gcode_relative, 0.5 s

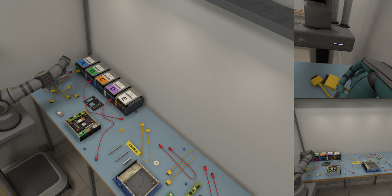R 393 104 43, -26 -50 -83, -90 45 1, 0, tips 15 33 91, 16 45 93, 5 37 53. Base. Camera -26 -1078 1203, 54 45 -72, 71 -70 10

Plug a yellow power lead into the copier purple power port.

G91 G1 X52.4 Y-28.0 Z12.5 A-1.3 B0.4 C30.5 S0.0
